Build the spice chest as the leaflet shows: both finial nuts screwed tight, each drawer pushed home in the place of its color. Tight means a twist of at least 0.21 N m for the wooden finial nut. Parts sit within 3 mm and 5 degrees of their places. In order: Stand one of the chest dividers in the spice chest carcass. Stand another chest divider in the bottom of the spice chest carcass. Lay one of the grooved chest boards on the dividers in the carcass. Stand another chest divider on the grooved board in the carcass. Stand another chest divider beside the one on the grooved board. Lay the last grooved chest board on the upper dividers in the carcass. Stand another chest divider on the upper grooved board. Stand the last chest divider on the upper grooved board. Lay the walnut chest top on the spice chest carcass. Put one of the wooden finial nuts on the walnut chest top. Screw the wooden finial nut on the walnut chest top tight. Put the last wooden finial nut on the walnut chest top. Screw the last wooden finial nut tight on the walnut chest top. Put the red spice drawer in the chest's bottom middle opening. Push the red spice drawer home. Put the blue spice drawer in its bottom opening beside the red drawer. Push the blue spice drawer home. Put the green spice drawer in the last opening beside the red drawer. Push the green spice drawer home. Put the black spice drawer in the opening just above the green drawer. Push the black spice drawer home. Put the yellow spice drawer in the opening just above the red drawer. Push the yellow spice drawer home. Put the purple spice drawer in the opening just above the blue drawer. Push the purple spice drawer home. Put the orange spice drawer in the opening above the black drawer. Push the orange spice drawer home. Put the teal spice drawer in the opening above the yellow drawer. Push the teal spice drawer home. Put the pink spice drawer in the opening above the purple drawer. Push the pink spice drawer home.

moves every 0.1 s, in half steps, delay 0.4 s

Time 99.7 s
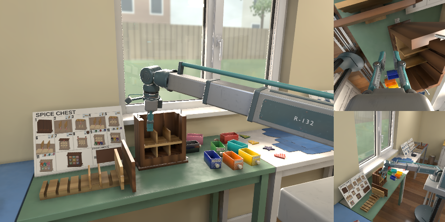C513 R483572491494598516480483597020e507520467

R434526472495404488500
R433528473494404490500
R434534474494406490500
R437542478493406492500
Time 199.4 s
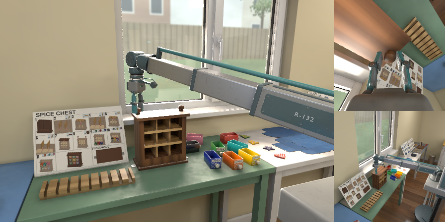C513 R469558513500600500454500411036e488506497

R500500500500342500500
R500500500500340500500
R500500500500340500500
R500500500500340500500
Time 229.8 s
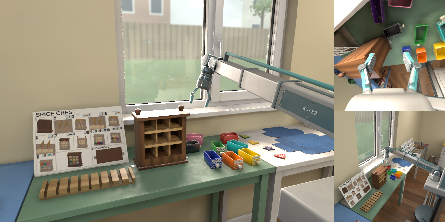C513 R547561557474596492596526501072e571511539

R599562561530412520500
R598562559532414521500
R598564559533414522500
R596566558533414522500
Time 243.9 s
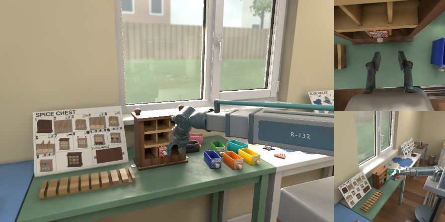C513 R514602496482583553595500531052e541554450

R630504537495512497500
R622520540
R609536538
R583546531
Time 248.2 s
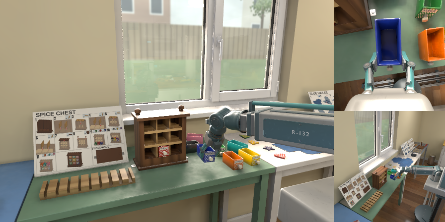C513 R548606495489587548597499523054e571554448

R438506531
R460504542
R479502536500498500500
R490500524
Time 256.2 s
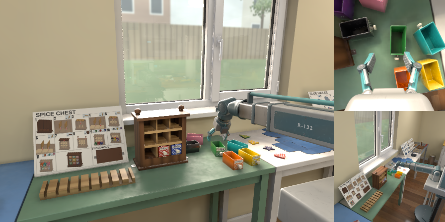C513 R569603536493586550599501514072e583552483

R502504501
hold
hold
hold
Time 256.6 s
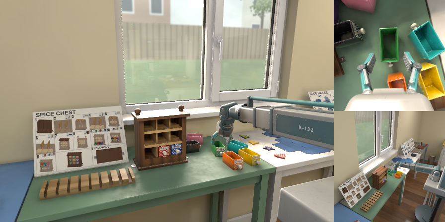C513 R574609540495587550600500509072e586557489

R498520499
R499542497
R499558497
R499560497
R499544497
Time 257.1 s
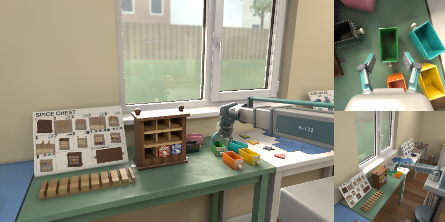C513 R574609541496587550600500509072e586558489

hold
hold
R500502500500500500460
R500500500500500500460
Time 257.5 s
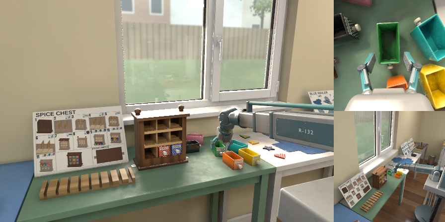C513 R574617540496587550600500509072e586564489

R500500500500500500460
hold
R500500500500500500460
R500500500500500500460
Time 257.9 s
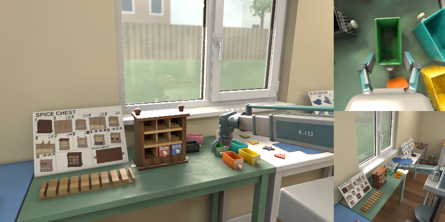C513 R574620540496587550600500509072e586567489

R500500500500500500490
R500500500500500500490
R500500500500500500490
hold
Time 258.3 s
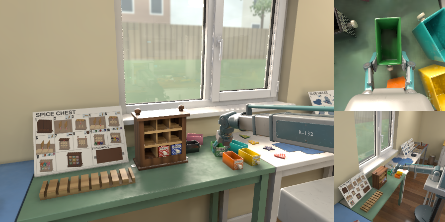C513 R574620540496587550600500509054e586567489

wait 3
R498474499
R492448494
R477424479
R461418459
R442424435
R426436413
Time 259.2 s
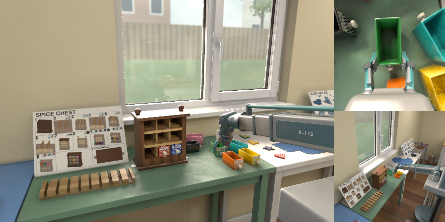C513 R574620540496587550600500509054e586566489

R419452396
R417468388
R419478384
R418486382
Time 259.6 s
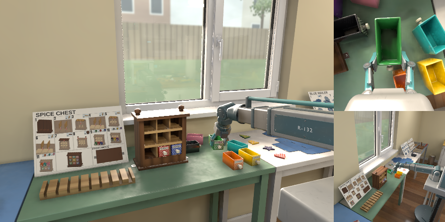C513 R568607535496587549600500509054e582556484

R419494380
R416500381500496500500
R412504383500490500500
R409508386500484500500
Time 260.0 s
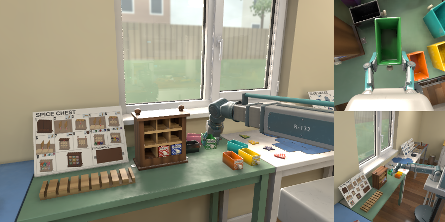C513 R555601517496587550600500509054e571550468

R403510392499480502500
R397514400499478502500
R387516410499478502500
R377518424499478502500
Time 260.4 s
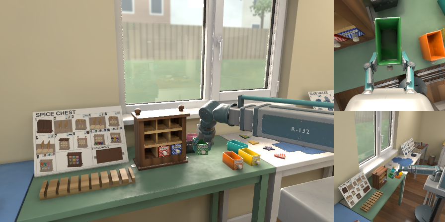C513 R541600498495587550599499511054e561550452

R368518441500478500500
R364518462500478500500
R372518489500484500500
R389514513499490502500
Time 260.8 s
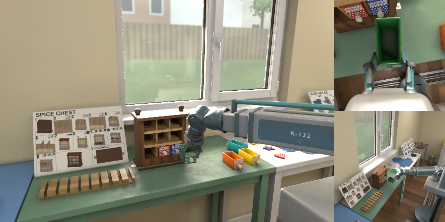C513 R525602481490587549598500522054e551552438

R418510536
R446506546
R470502540
R486500527
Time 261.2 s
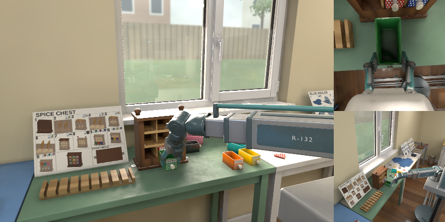C513 R504605474484587548594499533054e534554434

hold
hold
hold
hold
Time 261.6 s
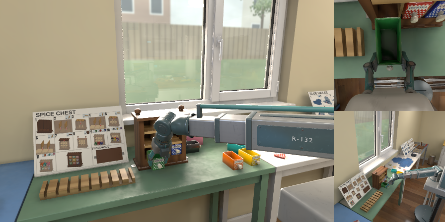C513 R493607480483587546594500534054e524556440

hold
R499500511
R496500520
R492500528
R491498529
R487498534
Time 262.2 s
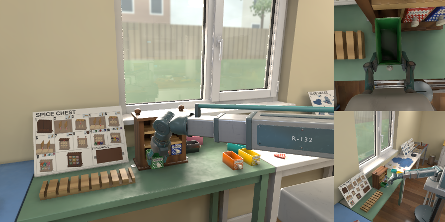C513 R492607481483587547594500534054e523556442

R485498542
R482500551
R478500559
R478500559
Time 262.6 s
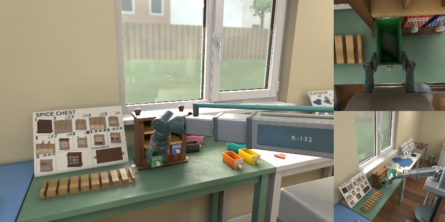C513 R491607485483587547594500534054e522556445

R481500553
R487500536
R494500520
hold
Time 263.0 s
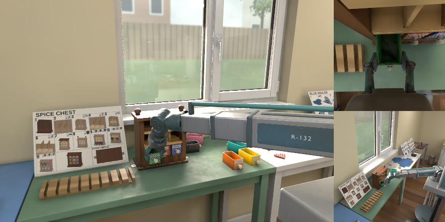C513 R488607494483587547594500534054e519556452

hold
hold
R500500500500500500513
hold
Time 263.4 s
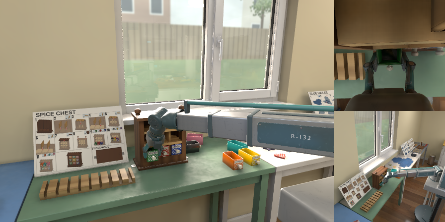C513 R486607500483587547594500534054e516556459

hold
hold
hold
hold
R503500490503500499500
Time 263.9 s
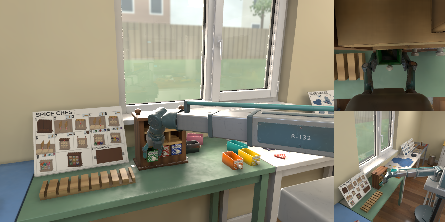C513 R486607500483587547594500534064e516556459

R509500475508500502500
R514500460512500504500
R519498451513500505500
R516500457512500504500
R510504469
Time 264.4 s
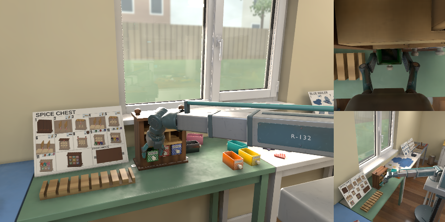C513 R486607499483586547594500534067e516556458

R507508483504500502500
hold
R501504498
hold
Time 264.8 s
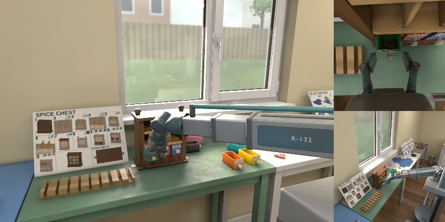C513 R488607492481583553594500534067e520558449

R500500500500500500462
R500500500
hold
hold
hold
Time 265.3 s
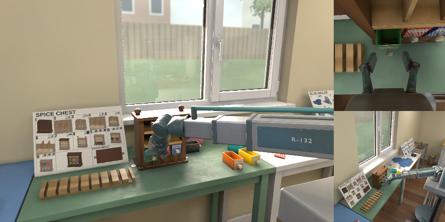C513 R489608490480582554594500534067e521559447

hold
hold
hold
R498500508
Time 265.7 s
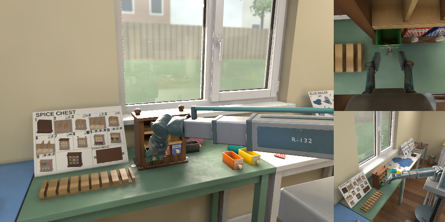C513 R489608490480582554594500534041e521559447

R494500520
R488500532
R486500540
R485500542
R487500538
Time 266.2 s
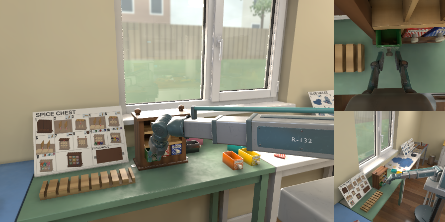C513 R489608491480582554594500534029e521559447

R488500532
R490500524
R493500517
R497500510
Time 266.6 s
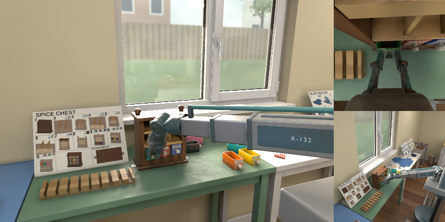C513 R487608497480582554594500534029e519559452

hold
hold
R506490485
R515482463
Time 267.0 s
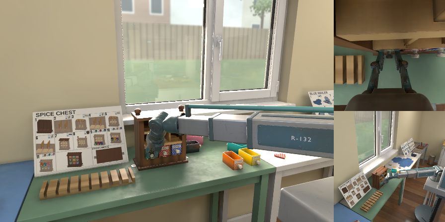C513 R485608500481582553594500534029e517559456

R534472444500498500500
R556470441501494498500
R584472461496482495500
R610476484493468492512
R630482510489452487500
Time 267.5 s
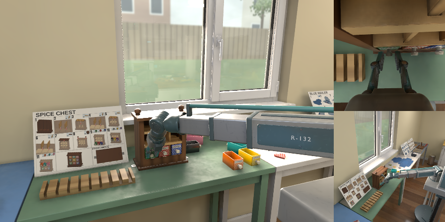C513 R487607498480582554594500534029e518558454

R638488530488440484523
R635492553488432484500
R626494569489428487516
R614496588490426490500
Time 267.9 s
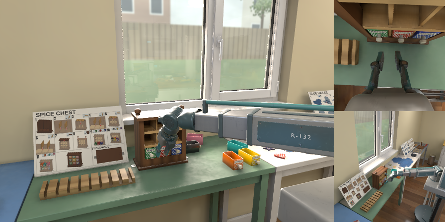C513 R500602492477584549589498545031e531554448

R602498602490426493515
R586496616494426494500
R571496626495424497500
R556496634495424502500
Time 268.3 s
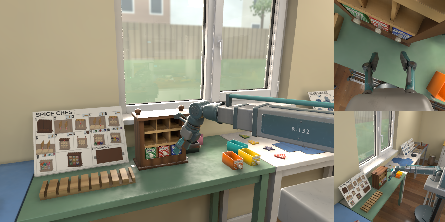C513 R522601500469589533567496574062e554550460

R543496641495424504500
R534500645497426510500
R525504645499428511500
R520518637498436512500
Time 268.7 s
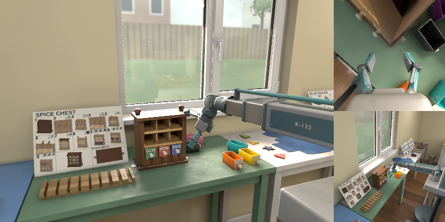C513 R536600518461591514531498595072e569548485

R515530626499446511500
R510544596500464509500
R506550565502478505500
R502542535
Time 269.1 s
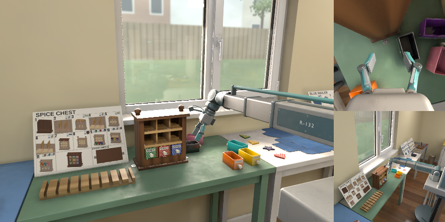C513 R541600542455589495490501599072e576549517

R501526516
hold
R501504503500500500500
hold
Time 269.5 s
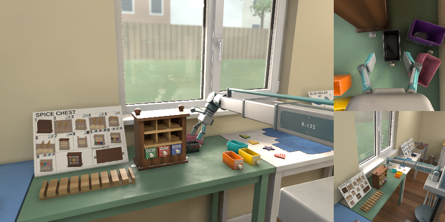C513 R543607557453587484469500595072e578555541

hold
hold
R498520499
R498542499
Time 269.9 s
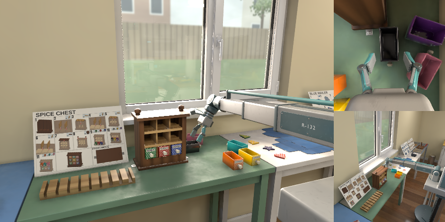C513 R543609558453587484468500595072e578558543

R498560499
R500560500
R500544500
hold
hold
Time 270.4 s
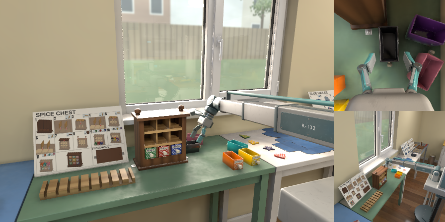C513 R543612558453587484468500595072e578561544

R500502500500500500460
R500500500500500500460
R500500500500500500460
R500500500500500500460
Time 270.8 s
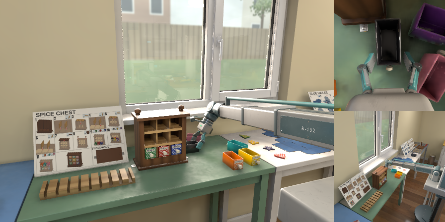C513 R543620558453587484468500595072e578567544

R500500500500500500460
R500500500500500500490
R500500500500500500490
R500500500500500500490
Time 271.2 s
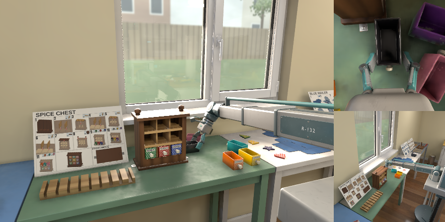C513 R543620558453587484468500595062e578568544

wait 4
R502478496
R504454488
R512432468
R520426445
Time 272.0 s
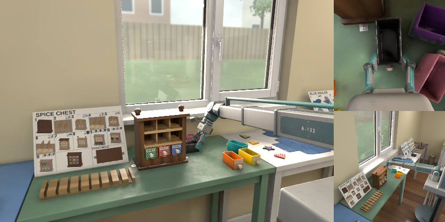C513 R543620558453587484468500595054e578568544

R532436418500502500500
R540446395500506500500
R544458378499514502500
R545468372499526502500
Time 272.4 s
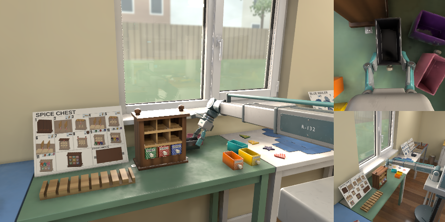C513 R544613556453587484468500595054e578563542

R540474369499540502500
R531478369500552500500
R511478368500558500500
R491478368500562500500
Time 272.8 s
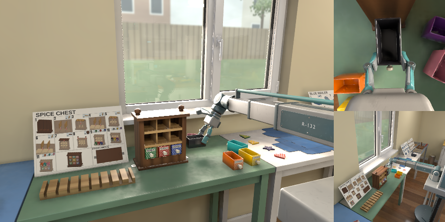C513 R550605539452587487473500596054e584554526

R463476374499564502500
R441474385499564502500
R419472396499564502500
R407472406499564502500
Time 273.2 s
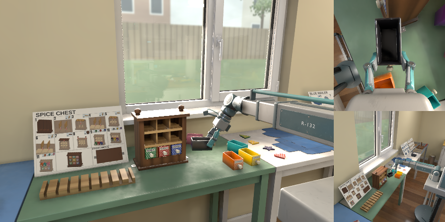C513 R554601518450587501501500600054e591551498

R397474412499564502500
R393476416499564502500
R389478419501564503500
R387478422501564503500
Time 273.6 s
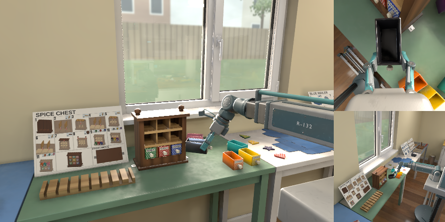C513 R545597499454587518537500593054e585548470

R385478427501564503500
R382480433500564504500
R381484446499558502500
R383486460499548502500
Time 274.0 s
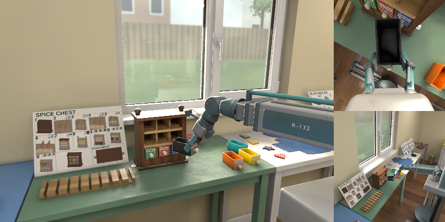C513 R527593486464587534567499574054e568545450

R397490489499534502500
R413494515499522502500
R437500537
R457502547
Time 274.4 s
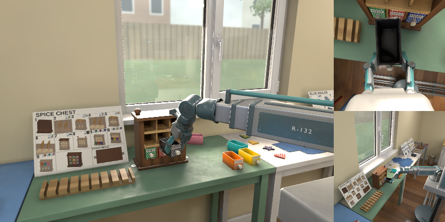C513 R508590475477587544588500547054e545542437

R477502540
R488500527
hold
R498498504502500501500
